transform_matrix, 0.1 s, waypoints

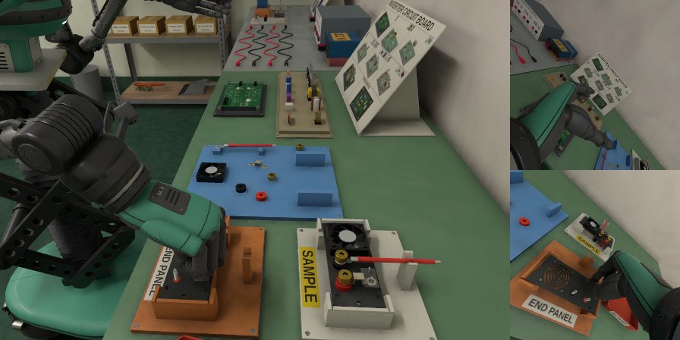R 308 -616 55, 2 -1 -100, 94 -34 2, 0, tips 16 42 123, 18 50 125, 6 44 67, -10 41 61, -22 41 55. L 446 12 268, 41 -89 -21, -89 -45 13, 96, tips 15 12 123, 21 -106 124, 4 -106 125, -13 -107 122, -28 -104 102. Camera 301 -926 399, 21 80 -56, 96 -27 -3
right matrix: 0.337 0.941 0.018 0.308 0.941 -0.337 -0.007 -0.616 0.000 0.019 -1.000 0.055; gripper: 0.000; thumb: 0.016 0.042 0.123; index: 0.018 0.050 0.125; middle: 0.006 0.044 0.067; ring: -0.010 0.041 0.061; little: -0.022 0.041 0.055
left matrix: 0.213 -0.885 0.414 0.446 -0.131 -0.446 -0.886 0.012 0.968 0.134 -0.211 0.268; gripper: 0.096; thumb: 0.015 0.012 0.123; index: 0.021 -0.106 0.124; middle: 0.004 -0.106 0.125; ring: -0.013 -0.107 0.122; little: -0.028 -0.104 0.102

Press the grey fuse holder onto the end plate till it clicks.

right matrix: 0.336 0.942 0.005 0.304 0.942 -0.336 0.002 -0.615 0.003 0.004 -1.000 0.034; thumb: 0.016 0.051 0.121; index: 0.019 0.038 0.121; middle: 0.006 0.044 0.066; ring: -0.010 0.042 0.059; little: -0.021 0.041 0.054
left matrix: 0.214 -0.885 0.414 0.447 -0.134 -0.446 -0.885 0.010 0.968 0.134 -0.214 0.268
